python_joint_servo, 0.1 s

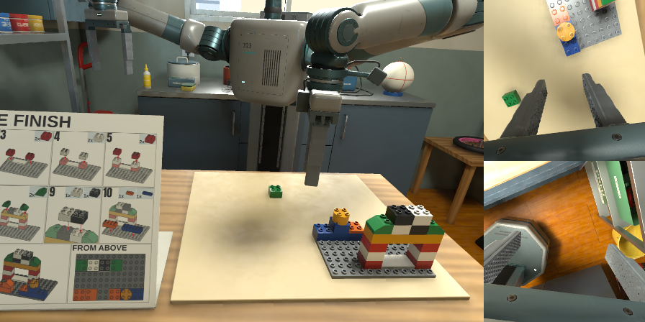R joints 127 63 -106 117 -68 98 -127, 484 -359 271, 0 0 -100, 0 -100 0, 128. L joints 115 46 -119 93 -74 79 149, 642 334 149, 0 0 -100, 95 30 0, 54. Torso joints 633. Base. Camera 1198 438 399, -83 -39 -39, -44 90 5
right.servo_j([2.208, 1.094, -1.852, 2.035, -1.188, 1.703, -2.217])
right.gripper.move(0.128)
left.servo_j([1.999, 0.805, -2.077, 1.625, -1.290, 1.370, 2.592])
left.gripper.move(0.054)
torso.move(0.633)
base.move(0.000, 0.000, 0.000)

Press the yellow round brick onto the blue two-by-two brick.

left.servo_j([2.013, 0.726, -2.049, 1.621, -1.255, 1.387, 2.661])
left.gripper.move(0.094)
